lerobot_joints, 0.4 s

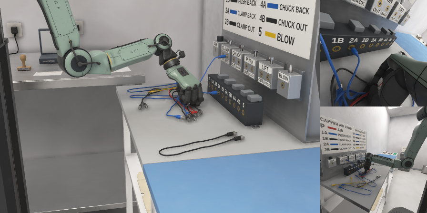R joints -19 7 93 -35 -87 77, 587 54 0, 8 5 -100, 51 -86 0, 0, tips 22 43 128, 25 67 130, 8 54 76, -13 51 68. Torso joints 745. Base. Camera 219 -1326 477, 17 93 -32, 98 -18 -1
{"j1.pos": -18.7, "j2.pos": 7.4, "j3.pos": 93.3, "j4.pos": -34.8, "j5.pos": -87.2, "j6.pos": 77.0, "grip.pos": 0, "thumb_x.pos": 21.5, "thumb_y.pos": 43.2, "thumb_z.pos": 127.8, "index_x.pos": 24.8, "index_y.pos": 66.8, "index_z.pos": 130.4, "middle_x.pos": 8.3, "middle_y.pos": 53.9, "middle_z.pos": 75.8, "ring_x.pos": -13.4, "ring_y.pos": 51.5, "ring_z.pos": 67.8, "t1.pos": 744.5, "forward.pos": 0.0, "left.pos": 0.0, "turn_left.pos": 0.0}

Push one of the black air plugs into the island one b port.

{"j1.pos": -18.7, "j2.pos": 7.4, "j3.pos": 93.1, "j4.pos": -34.8, "j5.pos": -87.1, "j6.pos": 76.9, "grip.pos": 0, "thumb_x.pos": 25.3, "thumb_y.pos": 64.5, "thumb_z.pos": 115.8, "index_x.pos": 29.1, "index_y.pos": 46.6, "index_z.pos": 117.0, "middle_x.pos": 8.3, "middle_y.pos": 54.0, "middle_z.pos": 76.4, "ring_x.pos": -13.4, "ring_y.pos": 51.5, "ring_z.pos": 67.7, "t1.pos": 744.1, "forward.pos": -0.1, "left.pos": 0.0, "turn_left.pos": 0.0}
